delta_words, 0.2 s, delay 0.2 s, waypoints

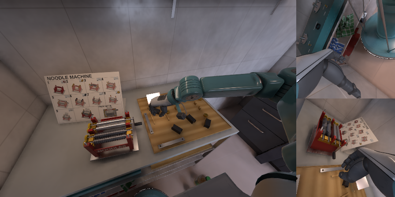R 48 403 310, 3 100 5, -90 0 45, 15, tips 15 32 124, 21 62 125, 4 62 125. L -308 750 -227, -14 89 -44, 6 -43 -90, 96, tips 15 12 123, 21 -106 124, 4 -106 125. Base. Head -17 43. Camera 1359, 0 69 73, 100 0 0

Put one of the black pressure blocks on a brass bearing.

R left 22 down 3 away 18 tipnear 1 cw 6 open 18t500490500i500510500m500510500 L right 0 tipaway 1t500500500 B500500500 E503499
